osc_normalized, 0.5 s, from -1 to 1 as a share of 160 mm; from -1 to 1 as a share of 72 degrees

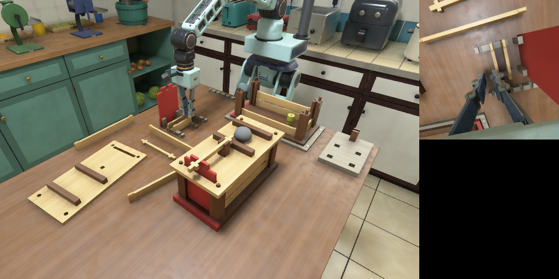R 690 25 88, -1 1 -100, 1 -100 -1, 17. Base. Camera 1339 662 625, -62 -50 -60, -63 77 0

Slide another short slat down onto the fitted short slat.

[0.075, -0.116, -0.028, 0.000, 0.000, 0.000, 0.75, 0.000, 0.000, 0.000]
